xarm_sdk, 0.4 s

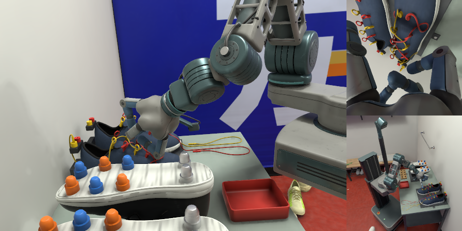R 431 392 153, 76 24 -60, -28 96 3, 84, tips 0 -126 136, 21 0 124, 0 -23 99, -21 0 124. Base. Camera -122 708 433, 72 -60 -34, -66 -75 -7
arm.set_servo_cartesian([431.4, 391.8, 153.3, 177.4, 52.9, -165.6])
arm.set_gripper_position(444)
arm.move_thumb(0.0, -126.2, 135.9)
arm.move_index(20.7, 0.0, 124.2)
arm.move_middle(0.0, -23.4, 98.7)
arm.move_ring(-20.7, 0.0, 124.3)
base.move(0.0, 0.0, 0.0)

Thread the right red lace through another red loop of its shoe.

arm.set_servo_cartesian([445.5, 398.5, 137.1, 175.1, 52.5, -168.0])
arm.set_gripper_position(446)
arm.move_thumb(0.0, -126.0, 136.0)
arm.move_index(20.3, 0.0, 124.5)
arm.move_middle(0.0, -23.7, 98.9)
arm.move_ring(-20.8, 0.0, 124.2)
